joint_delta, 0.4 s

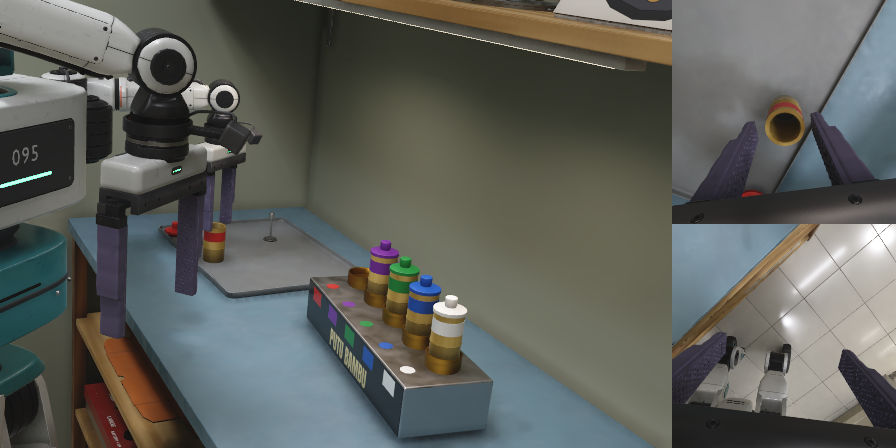R joints 149 19 -135 98 -36 74 -133, 424 -121 260, 0 0 -100, 0 -100 0, 128. L joints 91 138 -89 102 90 -92 -39, 68 655 90, 0 0 -100, -6 -100 0, 61. Torso joints 376. Base. Camera 911 -870 637, -34 89 -29, 92 38 9

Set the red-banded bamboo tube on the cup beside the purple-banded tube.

L508500459500487533500473 B500500500
